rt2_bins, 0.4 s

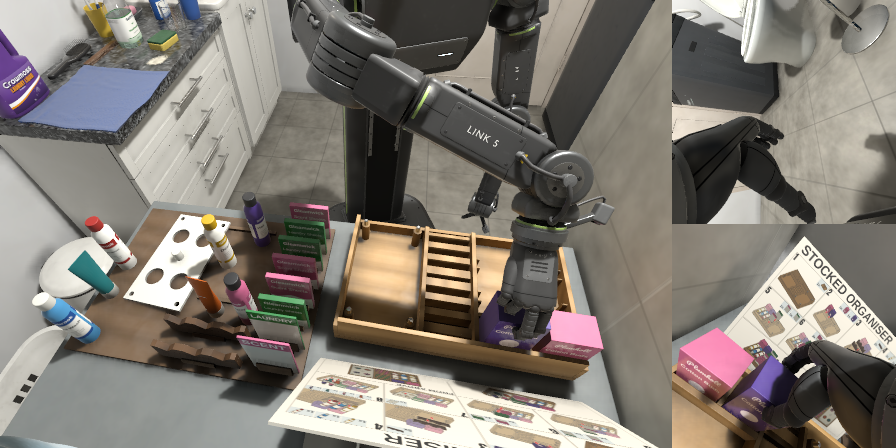R 653 -41 921, 1 0 -100, 90 -44 1, 45, tips 13 10 105, 20 67 105, 6 68 105, -9 36 47, -18 35 43. L 83 319 391, -47 -15 -87, 25 -97 3, 81, tips 13 10 103, 18 -89 104, 3 -90 105, -11 -90 102, -24 -88 86. Base. Camera 822 -338 1428, -62 12 -78, 24 97 -4

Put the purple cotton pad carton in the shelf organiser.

0 128 128 113 128 128 128 160 128 128 128 128 128 128 128 128 128 128 128 128 128 128 128 128 128 128 128 128 128 0 128 128 128 128 128 128 128 128 128 128 128 128 128 128 128 128 128 128
